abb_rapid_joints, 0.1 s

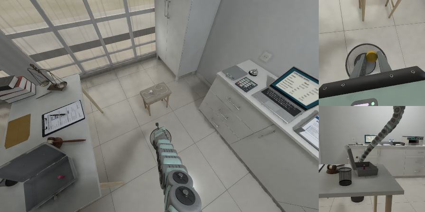R joints 37 13 -7 0 -36 -5 -2, 645 -232 527, 44 -22 -87, 0 -97 25, 31. Torso joints 300. Base. Camera 282 -33 1615, 48 -26 -84, -47 -88 0
MoveAbsJ [37.2,13.4,-6.6,0.0,-36.0,-4.5,-1.6], vmax, fine, tool0;
g_MoveTo 30.8;
Set_torso [300.0];
Set_base [0.0,0.0,0.0];

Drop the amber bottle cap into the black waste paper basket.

MoveAbsJ [43.9,12.4,-9.5,1.2,-38.6,-5.7,-5.0], vmax, fine, tool0;
g_MoveTo 0.2;
Set_torso [273.0];
